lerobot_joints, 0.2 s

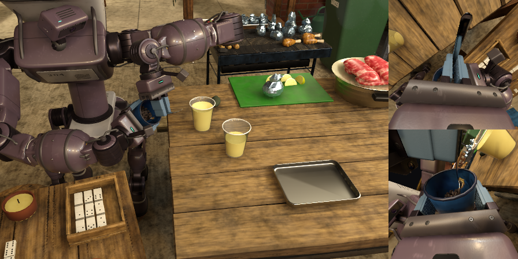R joints 115 14 -60 69 -24 69 -30, 586 286 116, -80 58 12, 26 53 -80, 77. L joints -20 113 83 127 87 -92 103, 636 342 155, 30 21 -93, 72 -69 7, 8. Torso joints 25. Camera 1495 348 684, -82 8 -57, 11 99 -1
{"right_j1.pos": 115.4, "right_j2.pos": 14.2, "right_j3.pos": -60.1, "right_j4.pos": 69.2, "right_j5.pos": -23.9, "right_j6.pos": 68.9, "right_j7.pos": -30.5, "right_grip.pos": 82, "left_j1.pos": -20.2, "left_j2.pos": 112.5, "left_j3.pos": 82.6, "left_j4.pos": 127.3, "left_j5.pos": 87.3, "left_j6.pos": -92.2, "left_j7.pos": 102.9, "left_grip.pos": 8, "t1.pos": 24.7}

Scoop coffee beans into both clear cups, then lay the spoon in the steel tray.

{"right_j1.pos": 115.4, "right_j2.pos": 14.2, "right_j3.pos": -60.1, "right_j4.pos": 69.1, "right_j5.pos": -23.8, "right_j6.pos": 69.0, "right_j7.pos": -30.5, "right_grip.pos": 71, "left_j1.pos": -20.9, "left_j2.pos": 111.3, "left_j3.pos": 82.0, "left_j4.pos": 123.0, "left_j5.pos": 95.5, "left_j6.pos": -89.3, "left_j7.pos": 98.4, "left_grip.pos": 0, "t1.pos": 24.7}
